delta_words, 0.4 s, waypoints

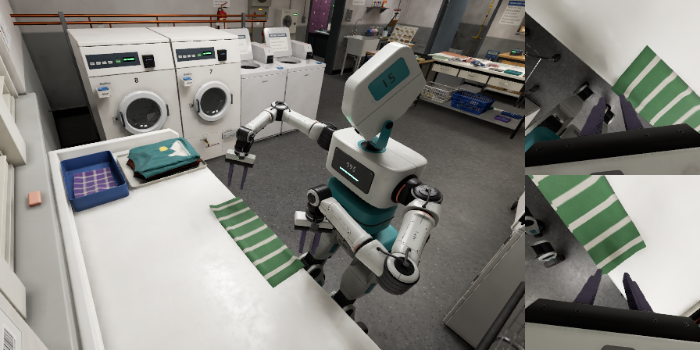R -82 791 1049, -14 99 -10, -98 -13 13, 50. L 213 798 681, 0 100 0, -100 0 8, 34. Base. Camera 1731, 3 57 82, 100 -6 0

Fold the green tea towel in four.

R left 21 up 3 near 19 tipaway 2 cw 16 tipright 6 open 4 L left 26 up 19 near 20 cw 14 open 6 B500500500
